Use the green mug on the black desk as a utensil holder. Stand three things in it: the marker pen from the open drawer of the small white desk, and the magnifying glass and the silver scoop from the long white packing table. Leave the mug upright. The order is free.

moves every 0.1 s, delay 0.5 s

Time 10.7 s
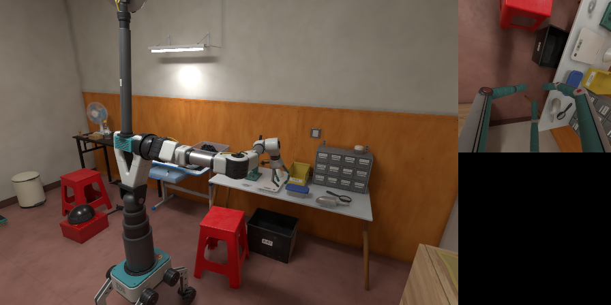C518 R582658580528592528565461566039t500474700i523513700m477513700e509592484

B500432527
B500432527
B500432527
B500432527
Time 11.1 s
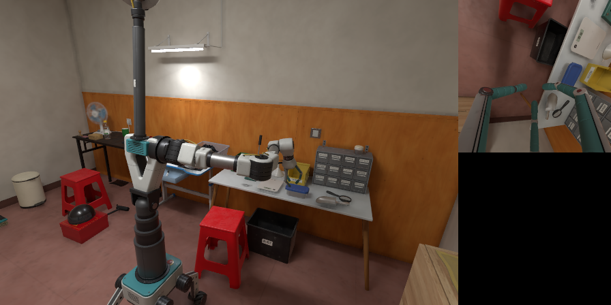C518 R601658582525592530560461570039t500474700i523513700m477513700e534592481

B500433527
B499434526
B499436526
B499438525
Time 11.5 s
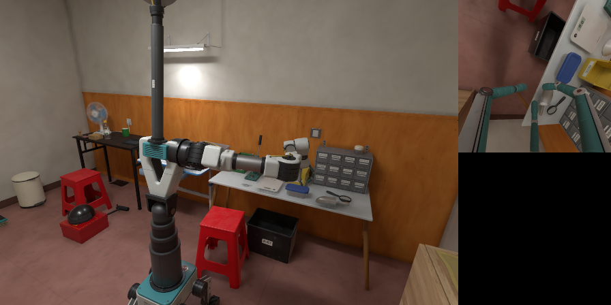C518 R618658584523592531555461574039t500474700i523513700m477513700e562592479

B500441524
B500443522
B500447521
B499450520
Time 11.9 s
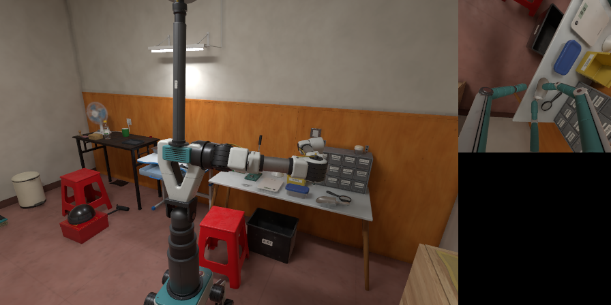C518 R640658590520592533548461579039t500474700i523513700m477513700e590592480

B499455518
B499459516
B499464515
B499468513
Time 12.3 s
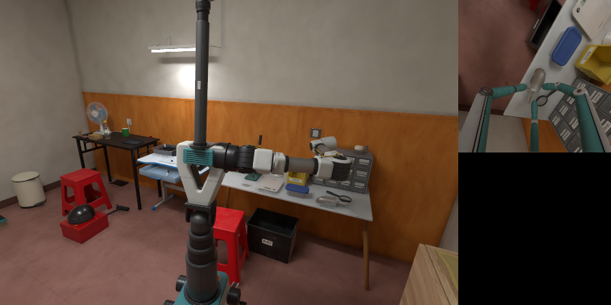C518 R657658596518592535542461582039t500474700i523513700m477513700e615592482

B500473511
B500478508
B500484506
B500489504
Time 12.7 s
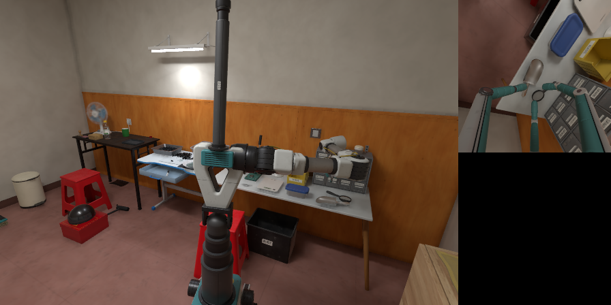C518 R670658601516592536538461584039t500474700i523513700m477513700e634592485

hold
hold
hold
hold
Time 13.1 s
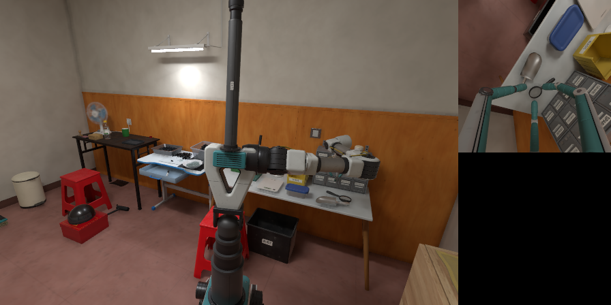C518 R678658604515592536535461585039t500474700i523513700m477513700e646592487

hold
hold
R498511502
R496524505500499500500
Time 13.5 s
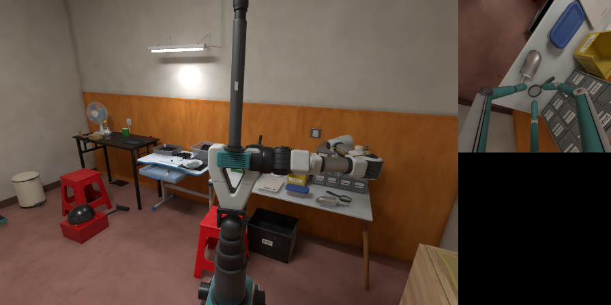C518 R680658605515592536534461585039t500474700i523513700m477513700e649592488

R494541508500498500500
R493551510500497500500
R493558510
R494561508500498500500
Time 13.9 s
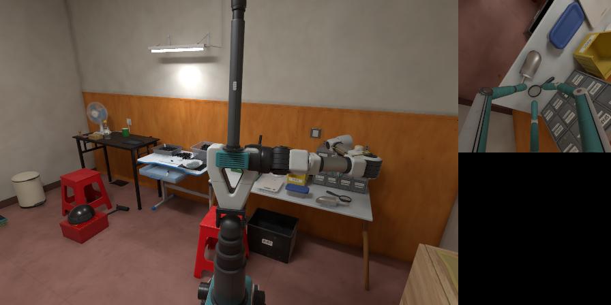C518 R679658605515592536534461585039t500474700i523513700m477513700e649592488

R495561506
R496558503
R497548501
R498537500
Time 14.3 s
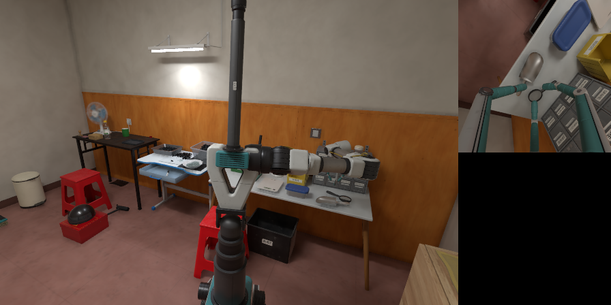C518 R678670608514592536533461586039t500474700i523513700m477513700e648595491

R499521499
hold
hold
hold
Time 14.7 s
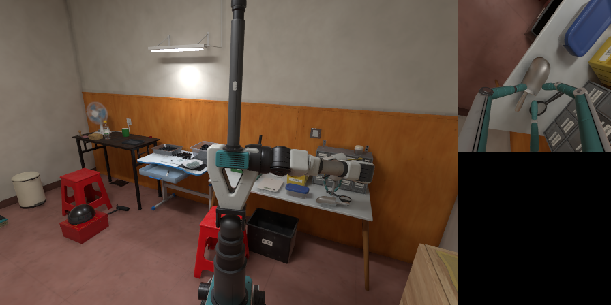C518 R677691610513592536531462587039t500474700i523513700m477513700e647602496

hold
R499499499
R499501499
R499504499
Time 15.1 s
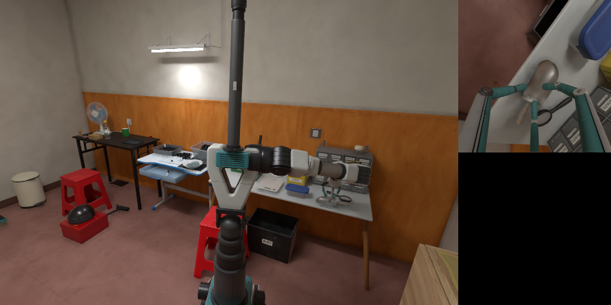C518 R676701610513592536531461587039t500474700i523513700m477513700e646606498

R499505498
R499505498
R499505498
R499506499
R499506499
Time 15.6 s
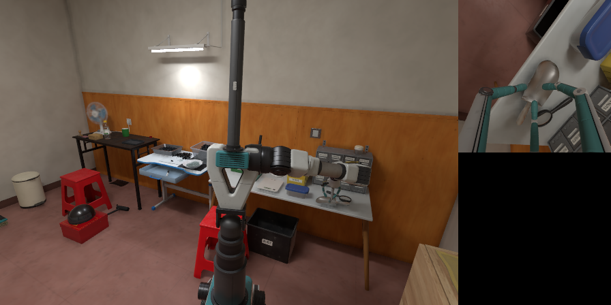C518 R676702610513592536531461587039t500474700i523513700m477513700e646606498

R499506499
R498505499
R498506499e499502505
R499506499
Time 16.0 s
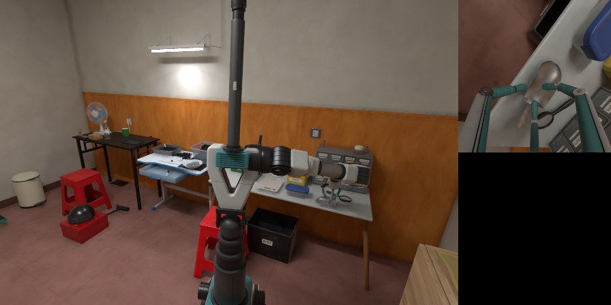C518 R676704610513592536531461587039t500474700i523513700m477513700e646607498

R499505499
R499505500
R499505500
R499506499
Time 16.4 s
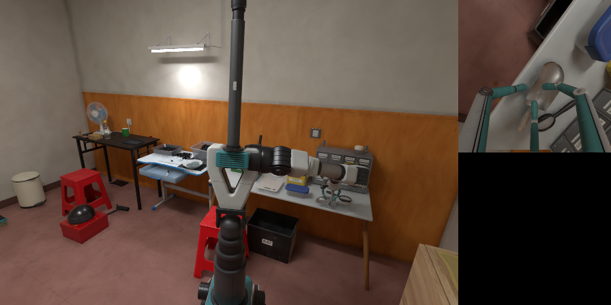C518 R676707610513592536531461587039t500474700i523513700m477513700e646608498

R499505499
R499505499
R499505499
R499506499
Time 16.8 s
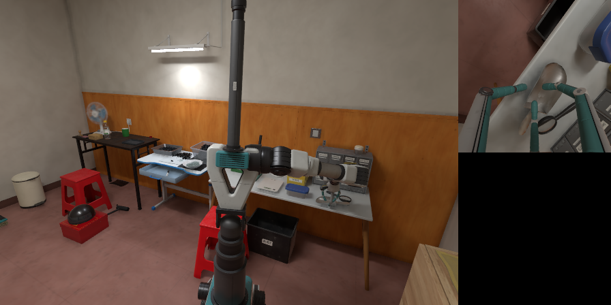C518 R676709610513592536531461587039t500474700i523513700m477513700e646609499

R499506499
R498506499
R499498499t500499500
R498497500
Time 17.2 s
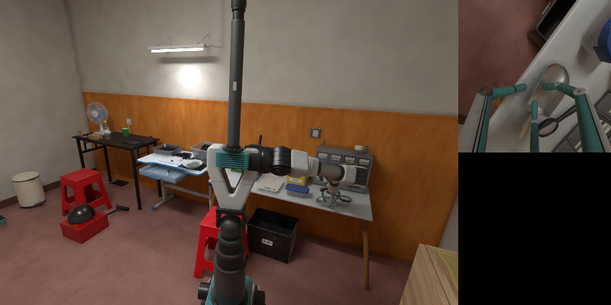C518 R677712610513592536531461587039t500474700i523513700m477513700e645610500

Rt500497501
Rt500497501
R499498499
Rt500498500
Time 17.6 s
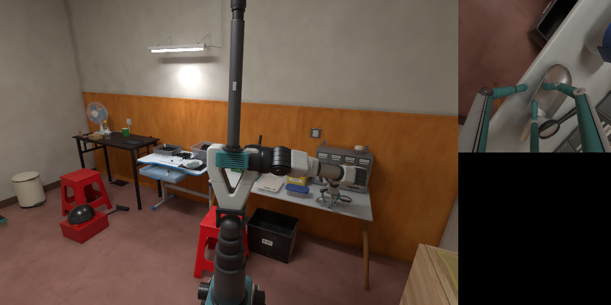C518 R677713610513592536531461587038t500476699i523513700m477513700e645611500

R499498499
R499497499
R498495499t500502500i497499500m503499500
Rt500505500i495497500m505497500
R499495499
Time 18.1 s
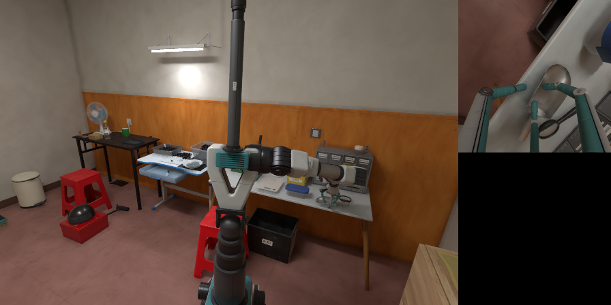C518 R677713610513592536531461587040t500473700i523513700m477513700e645611500

Rt500505500i495497500m505497500
Rt500505500i495497500m505497500
Rt500505500i495497500m505497500
Rt500505500i495497500m505497500
Rt500505500i495497500m505497500
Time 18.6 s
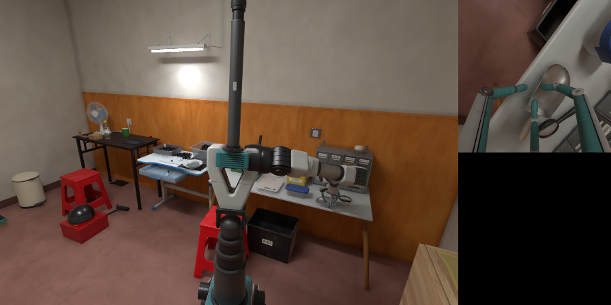C518 R676712610513592536531461587032t500476700i519511700m481511700e645610500

Rt500505500i495497500m505497500
Rt500505500i495497500m505497500
Rt500505500i495497500m505497500
Rt500505500i495497500m505497500
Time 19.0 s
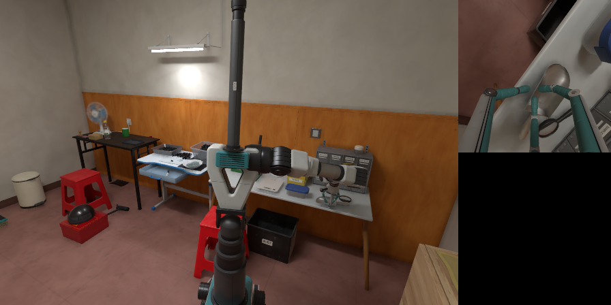C518 R676712610513592536531461587019t500483700i513508700m487507700e645610500

Rt500505500i496498500m505498500
Rt500512495i485491492m516491492
Rt500524488i470483482m530482482
Rt500534481i458476471m541475471
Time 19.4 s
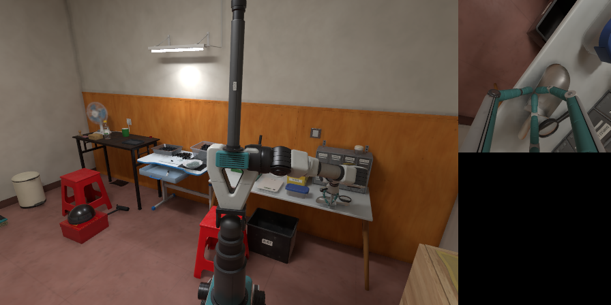C518 R676712610513592536531461587005t500489700i507504700m493504700e645610500

R498498499t500533483
R498494499i459476473
R498488499
R499476499
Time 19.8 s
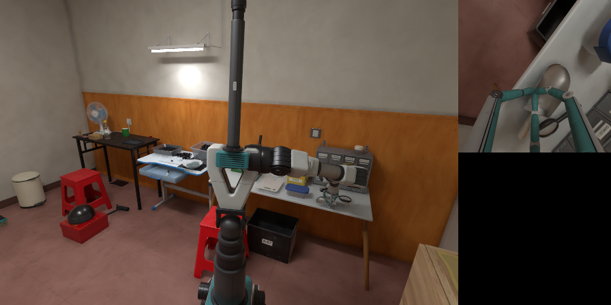C518 R677712610513592537531461587000t500492699i504503700m496503700e645610500

R499464499m540476473
R499456500t500530485
R498454499t500529486
R499462499
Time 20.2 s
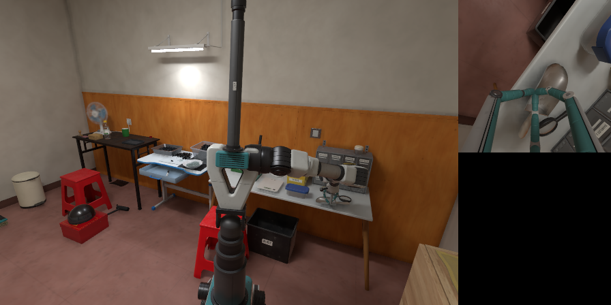C518 R676710610513592537531461586000t500494698i504503699m497503699e645610500

R499470499
R499483499
hold
hold
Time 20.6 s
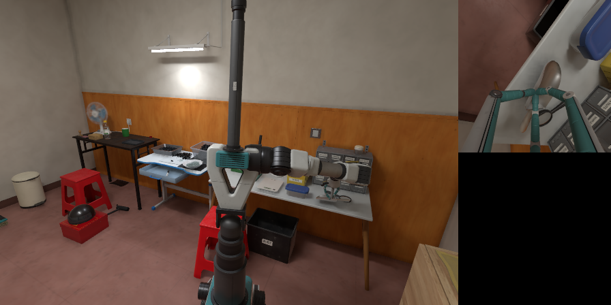C518 R676701610513592537531461587000t500496697i504503699m497503699e646606497

hold
R499490499499493493500
R499482499496484485500
R498472498493473475500
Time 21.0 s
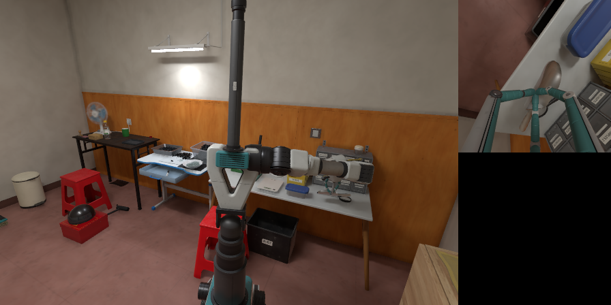C518 R676691610513592536531461587000t500496697i504503699m497503699e647602495

R498466497491465469500
R498462497488461465500
R499460497486459463500
R499460498483460462500
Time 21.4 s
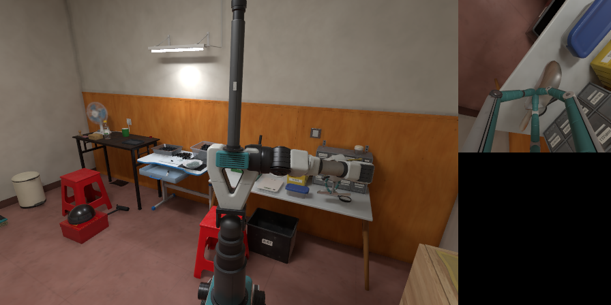C518 R677690610515592536527461588000t500496697i504503699m497503699e647602495

R499460497481461462500
R499460497477462462500
R499461497475464462500
R499461498472466462500
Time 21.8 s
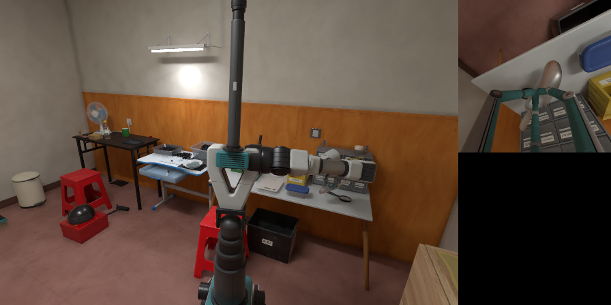C518 R678678609533588535477471593000t500496697i504503699m497503699e648600493

R499461498470468462500
R499461498467470462500e499500511
R500461498465472462500
R500461498462475463500
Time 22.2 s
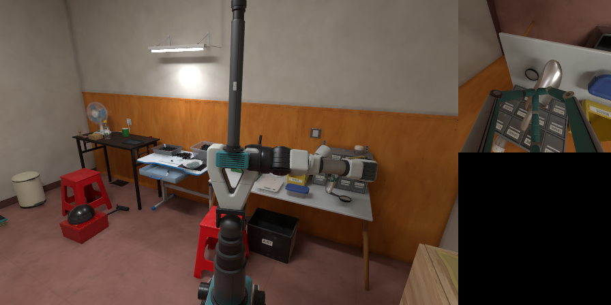C518 R679666609551578536436506577000t500496697i504503699m498503699e648598492

R500462498461477464500
R500462498459480464500
R500462497457482464500
R500461498455485465500
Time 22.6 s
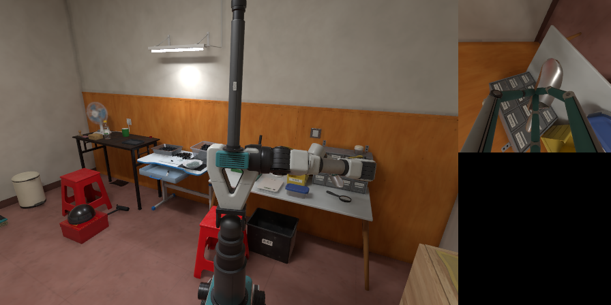C518 R681651608571562534430564531000t500496697i504502699m498504699e648598494

R501462498454488466500
R501462498453491467500
R502463498452494468500e498496514
R502463498452496469500
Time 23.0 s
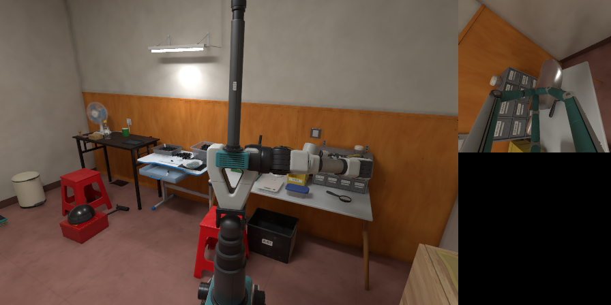C518 R682637607585544530462590477000t500496697i504502699m498504699e647599498

R501465498454498471500
R501470498461499475500
R501477498470500481500
R500485499482500488500
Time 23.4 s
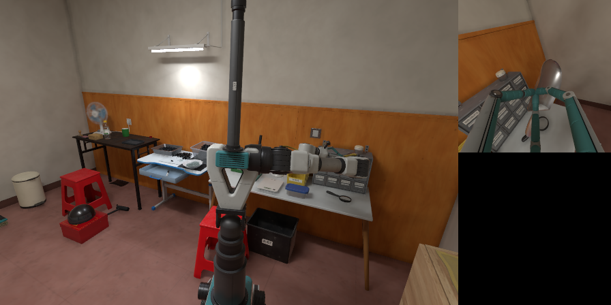C518 R683623606594523525501570429000t500496697i504502699m498504699e647599503

hold
hold
hold
hold
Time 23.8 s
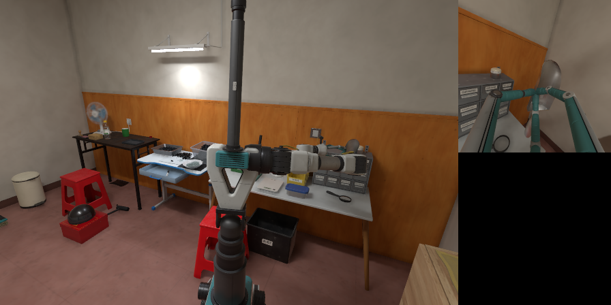C518 R685611606598504520519522404000t500495697i504502699m498504699e646597507

B500501500
B501506501
B503512502
B504519503
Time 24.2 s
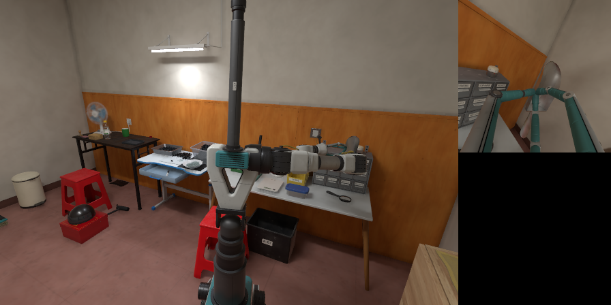C518 R685609606598499520520510402000t500495697i504503699m497503699e646597508

R495496500 B505526505
B507533506
B508538507
B509543507
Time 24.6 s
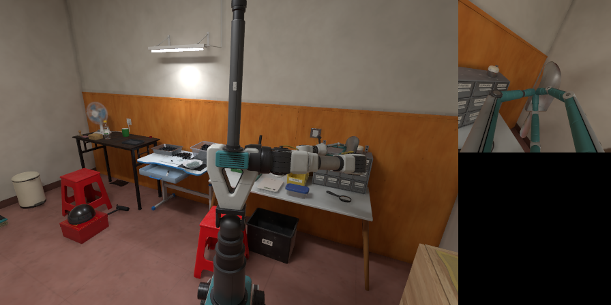C518 R684609606598499520520510403000t500495697i504503699m497503699e645597508

B510548509
B511552510
B512557510
B513561511
